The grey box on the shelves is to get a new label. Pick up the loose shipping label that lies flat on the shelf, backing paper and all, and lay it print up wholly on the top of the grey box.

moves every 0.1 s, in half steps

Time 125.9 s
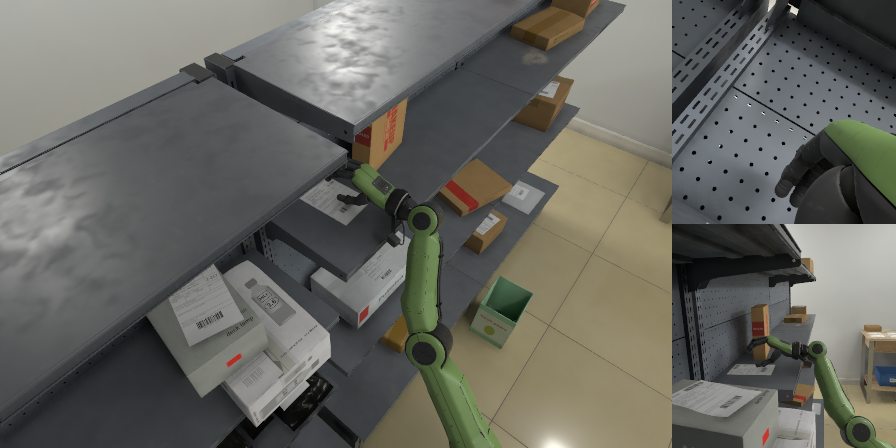C549 R500673432429553546458416534040t515519624i521574625m504574625r488575622e551724358

R495520509491494498500
R499518507493496499500
R498514506493498499500
R497510503
hold
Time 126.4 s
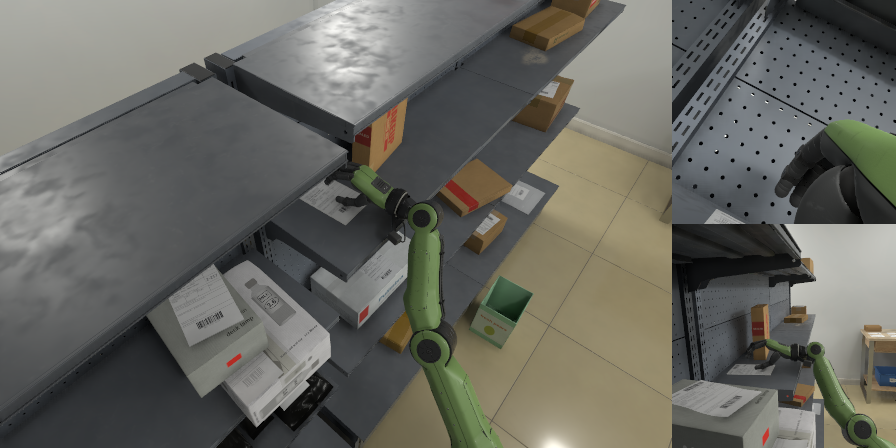C549 R500676432428556541457418537035t516524623i521574625m504574625r488575622e553723359

Rt499494501
hold
Rt499492501
Rt499491501
R496504502t499490501
R497504492498496496500t499489502
R497504476498492493500t499488502
R500502460495490490500t499486502
R500504450493488489500t499485501
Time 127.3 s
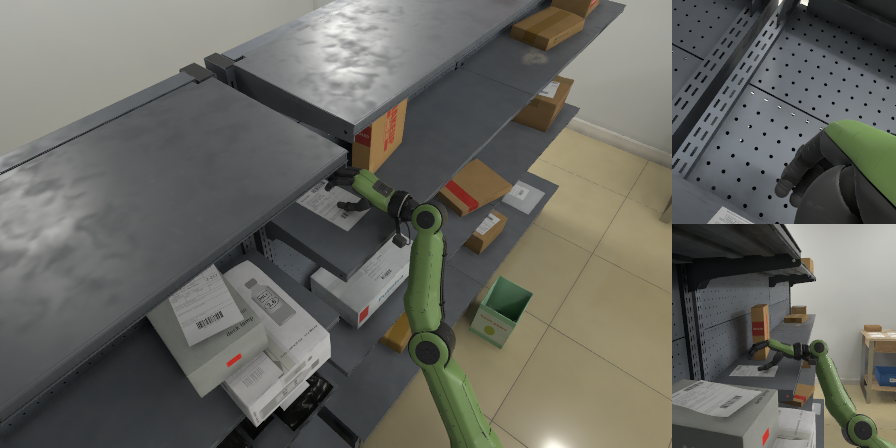C549 R500676426429561535451421537035t514524624i521574625m504574625r488575622e553723358

R500504445493486486500t500485501
R501504440493486486500t500484501
R502506439493492489500t501483501
R504506437495500490500t501483501
R504506437498508496500t501482500
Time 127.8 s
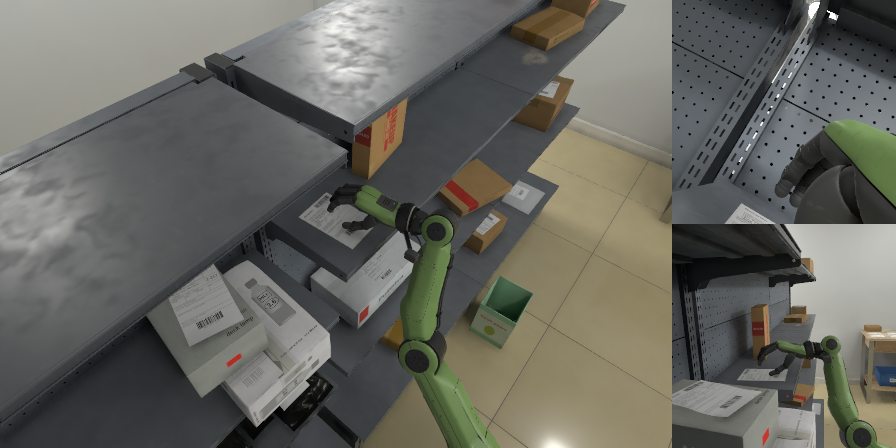C549 R503676410433568529443427537036t514523624i521574625m504574625r488575622e547723354

R504506437500510500500t501481500
R504506437500508500500
R504506437500504500500t501481501
R504506440500500500500t501480501
R503506444500500500500t502480501
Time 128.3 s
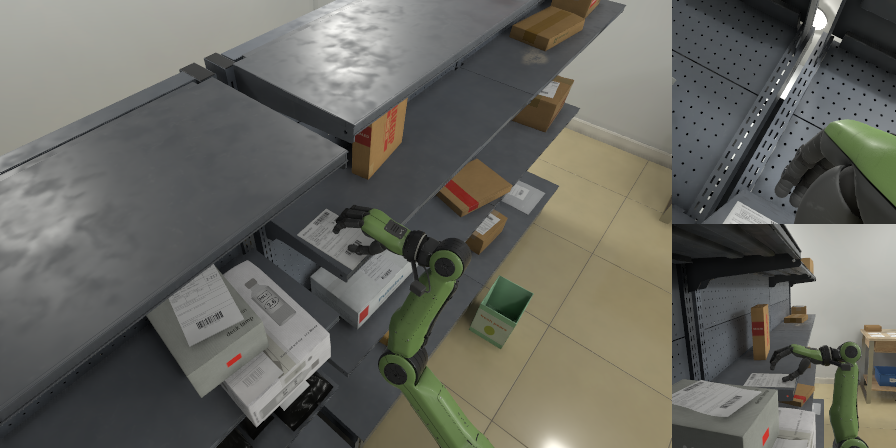C549 R505676394433566533447425540037t515522624i521574625m504574625r488575622e536729351

R502506452500498500500t502479501
R498506462500498500500t501478501
R497506479t501478501
Rt501477500
hold
Rt500476500
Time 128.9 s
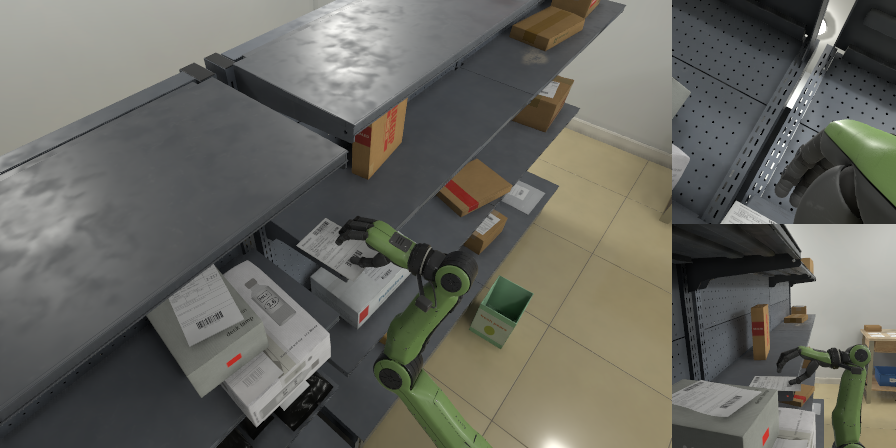C549 R507676388432565533447425539037t516522624i521574625m504574625r488575622e534730349

R493502499t500475500
R487488502503498503500
R485472505505498507500t500475500
R489462504505498510500
R496458502507498511500t499488499
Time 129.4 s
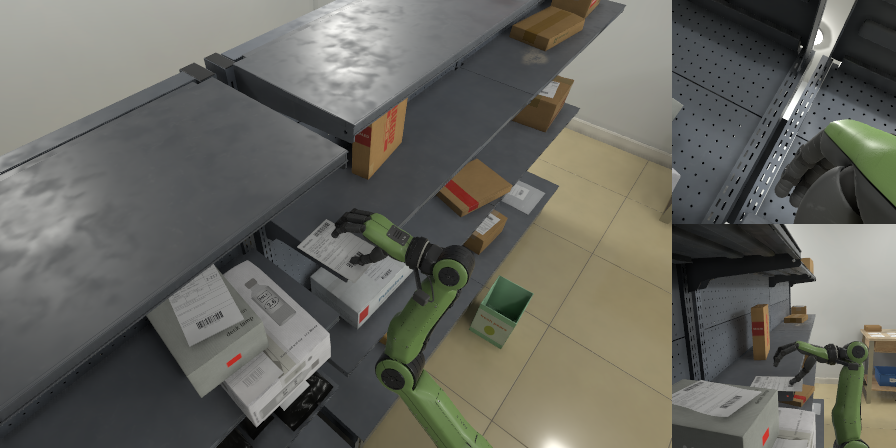C549 R504670389428561533450421536060t516499624i521574625m504574625r488575622e534728348

R493470515503496503500t499503500
R481488531497492495500t499517500
R473500540495490490500t500519500
R473508538495490490500t500515500
R482516521497498495500
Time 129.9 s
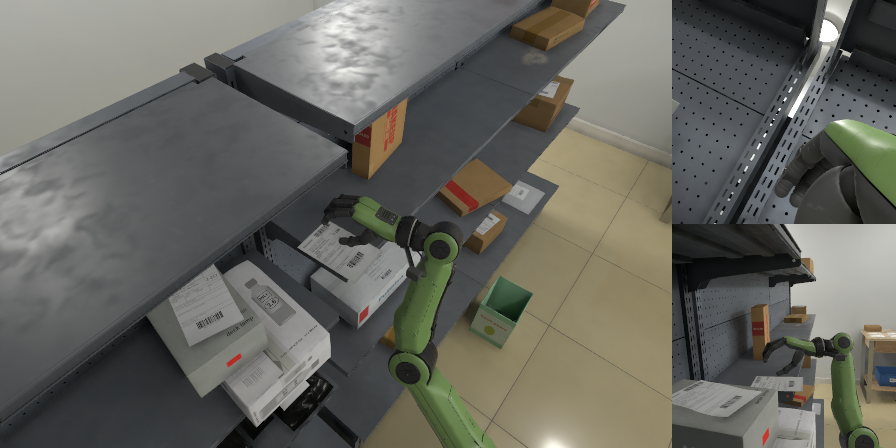C549 R499669396429566526443425534042t515517624i521574625m504574625r488575622e541721348

R492522509498506496500
R496526502500510497500
R500526500498510499500
R501524498498508499500
R500520497500506497500
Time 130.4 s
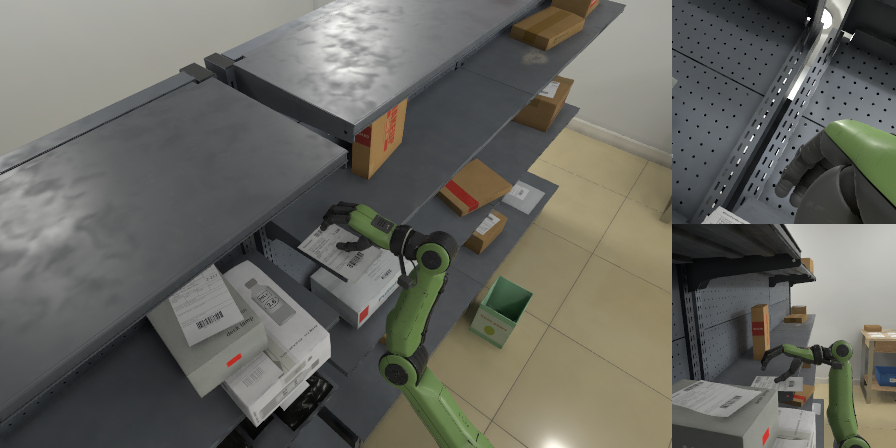C549 R499676397432567531445426539038t515521624i521574625m504574625r488575622e537728350

R500512497
R498508499
R504504495500502500500t500494500
R513502488t500493501
R518502482t499491501
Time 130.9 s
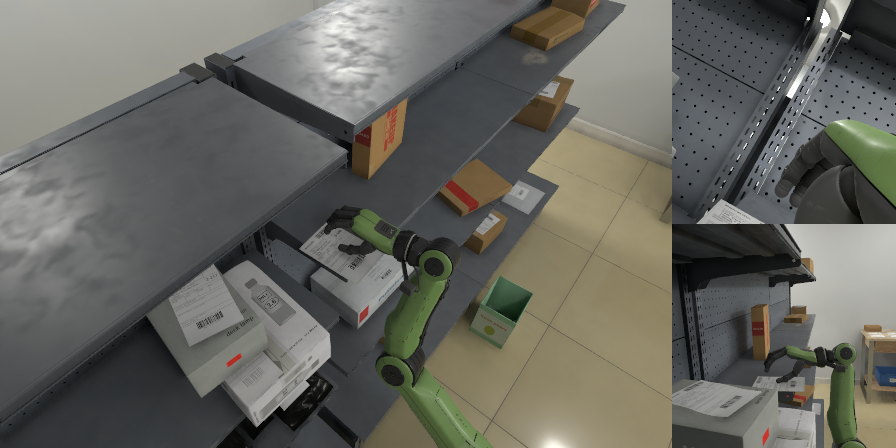C549 R501677395433567533446426540034t516525623i521574625m504574625r488575622e535730350

R518500482500500500500t499489501
R510502488t499489501
R502502494t499488501
Rt499487501
Rt499486502
R496500502500500500500t499485502
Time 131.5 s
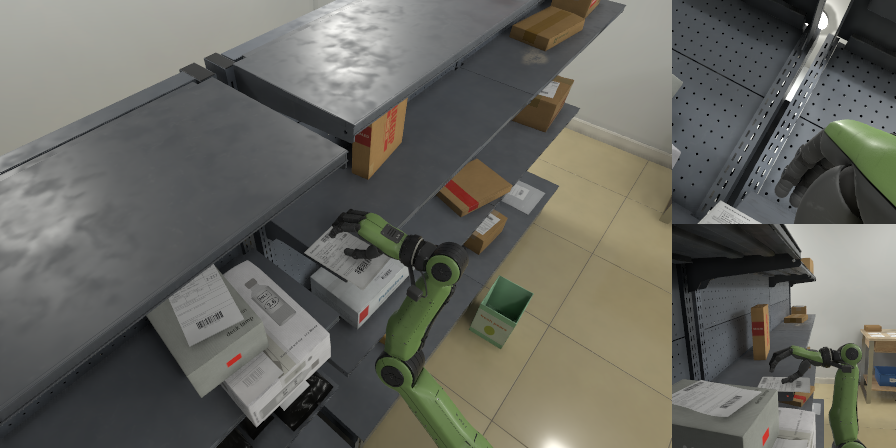C549 R503676393433566533446426540035t515524623i521574625m504574625r488575622e535730350

R489486507502498504500t499484502
R485470511503498508500t499484501
R488460508507498511500
R501456498508498512500t499498500
R523468480507504514500t500508499
